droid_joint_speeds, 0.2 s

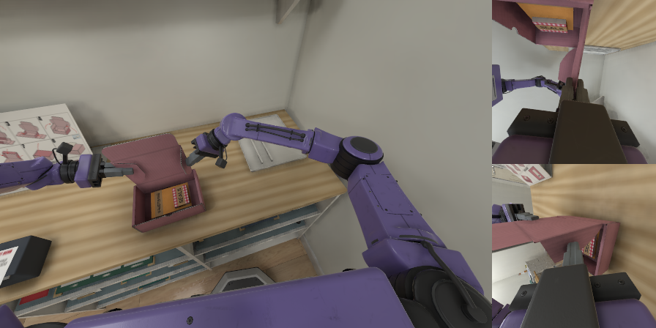R joints 85 20 91 84 -49 -53 42, 517 135 989, -3 78 -62, 36 -57 -74, 0. L joints 141 45 -10 89 65 -90 67, 504 331 999, 20 -92 -34, 98 17 10, 8. Torso joints 739. Base. Head -8 52. Camera 124 -10 1448, 61 -8 -79, -14 -99 0

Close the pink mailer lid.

[-0.03, 0.11, -0.08, 0.23, -0.13, 0.16, 0.04, 1.00, 0.31, 0.04, -0.28, 0.43, 0.00, 0.34, -0.95, 0.95, 0.001, 0.000, 0.000, 0.00, 0.00, 0.00]
